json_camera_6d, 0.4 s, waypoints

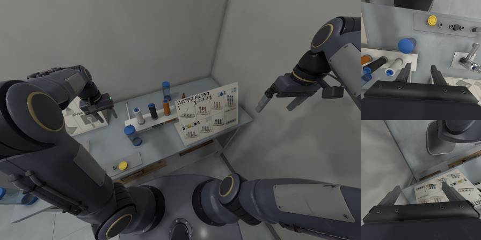R 345 -45 438, 0 60 80, -100 6 -4, 110. L -351 -11 586, 1 60 80, -90 35 -26, 53. Base. Camera 720, 0 -59 -80
{"right": {"position": [0.345, -0.045, 0.438], "rotation": [0.071, 0.802, -0.593, -0.997, 0.056, -0.044], "gripper": 0.110}, "left": {"position": [-0.351, -0.011, 0.586], "rotation": [0.435, 0.721, -0.539, -0.900, 0.352, -0.256], "gripper": 0.053}, "base": [0.000, 0.000, 0.000]}

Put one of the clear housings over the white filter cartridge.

{"right": {"position": [0.345, -0.045, 0.438], "rotation": [0.071, 0.802, -0.593, -0.997, 0.057, -0.042], "gripper": 0.110}, "left": {"position": [-0.452, 0.047, 0.528], "rotation": [0.643, 0.613, -0.460, -0.766, 0.514, -0.387], "gripper": 0.056}, "base": [0.000, 0.000, 0.000]}
